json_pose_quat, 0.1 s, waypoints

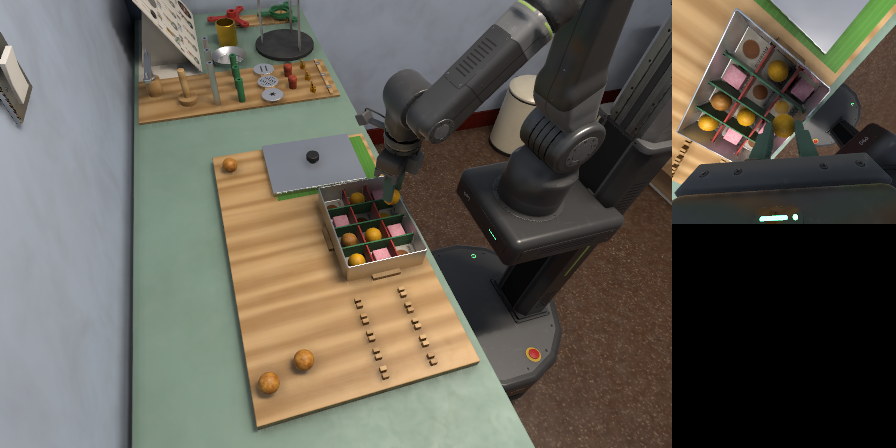R 411 -23 113, 0 0 -100, -74 -67 0, 29. Base. Camera 721 536 749, -21 -61 -77, -96 28 3
{"arm": {"position": [0.411, -0.023, 0.113], "rotation": [0.001, -0.913, 0.407, -0.001], "gripper": 0.029}, "base": [0.000, 0.000, 0.000]}

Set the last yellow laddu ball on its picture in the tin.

{"arm": {"position": [0.411, -0.024, 0.082], "gripper": 0.028}}
